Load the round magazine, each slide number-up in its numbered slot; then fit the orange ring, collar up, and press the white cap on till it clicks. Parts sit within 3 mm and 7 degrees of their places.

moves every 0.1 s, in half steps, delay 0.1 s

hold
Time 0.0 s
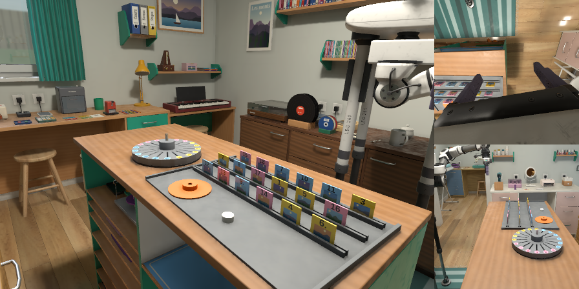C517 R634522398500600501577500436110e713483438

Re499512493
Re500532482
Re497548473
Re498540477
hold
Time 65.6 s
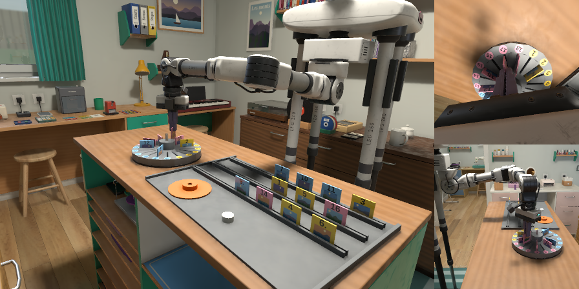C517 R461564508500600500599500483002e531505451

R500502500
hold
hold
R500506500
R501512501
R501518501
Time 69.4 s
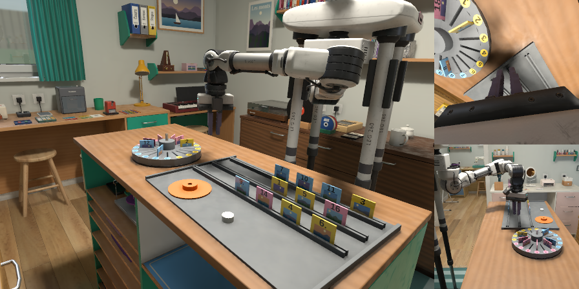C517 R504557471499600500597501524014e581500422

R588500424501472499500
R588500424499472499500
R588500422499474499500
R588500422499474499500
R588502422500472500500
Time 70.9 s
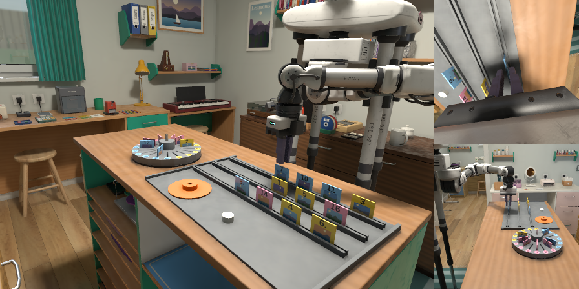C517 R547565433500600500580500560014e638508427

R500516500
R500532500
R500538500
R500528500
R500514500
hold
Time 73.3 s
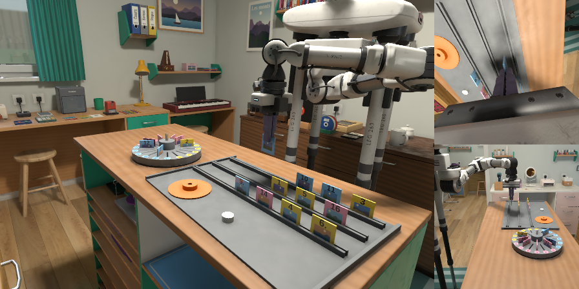C517 R532549440501600500585500552002e618497422

R388496552501518501500
R387500550500518503500
R388502552500520503500
R386500553499520501500
R388500552500518500500
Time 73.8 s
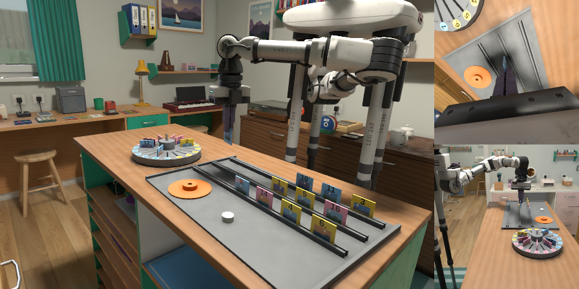C517 R504548453500600500593500538002e586496422

R387500550500518500500
R387502550501518501500
R388506552500518503500
R389512550499518501500
R398522545499514501500
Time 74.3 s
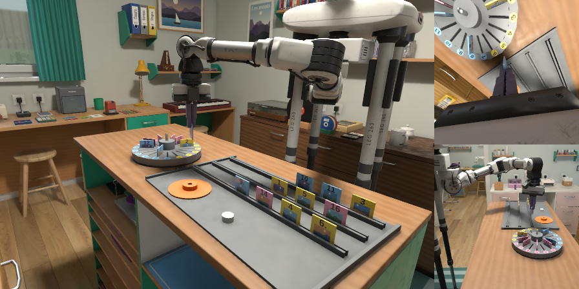C517 R476549466500600500597500523002e557497432

R416534538
R443548524
R471558510
R493558501
R501544499
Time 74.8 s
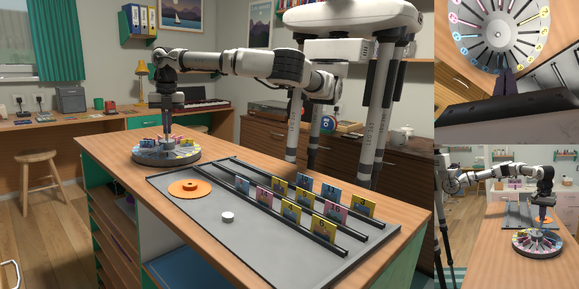C517 R460559473500600500598500518002e544503438

R501526499500502500500
hold
hold
hold
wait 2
R500506500
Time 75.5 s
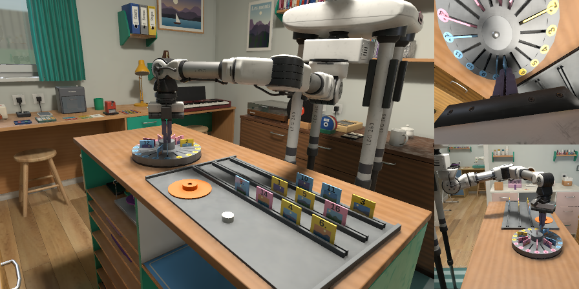C517 R461564473500600500598500518002e545505438

R500512500
R501518499
R501520499
R500522500
R500524500
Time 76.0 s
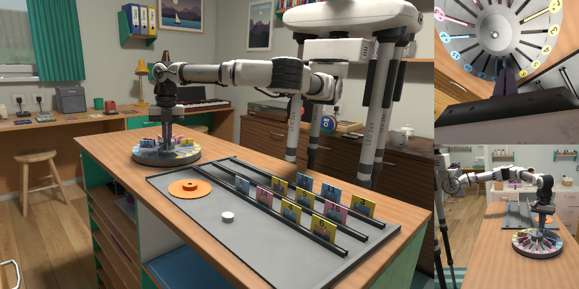C517 R461567473500600500598500518002e545507437

R500520500
R499514499
R500508500
hold
hold
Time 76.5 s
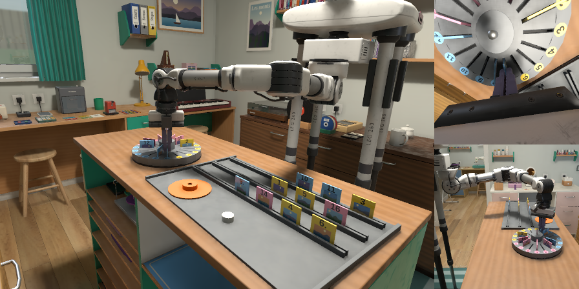C517 R461571473500600500598500518002e544509437

hold
hold
hold
hold
hold
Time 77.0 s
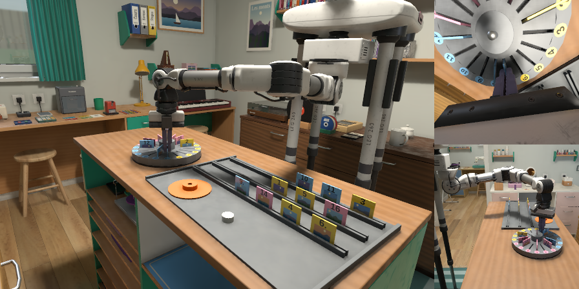C517 R461571473500600500598500518002e544509437

R500500500500498500512
hold
R500500500500500500500
hold
hold
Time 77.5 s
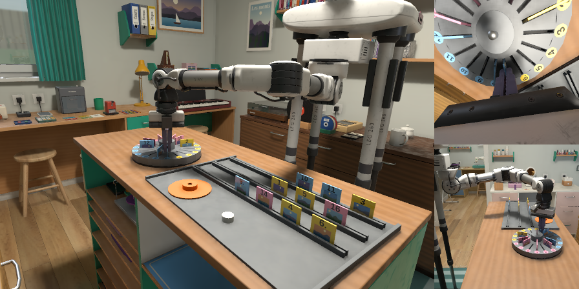C517 R461571473500600500598500518014e544509437

hold
hold
R500496500
R500490500
R499476499
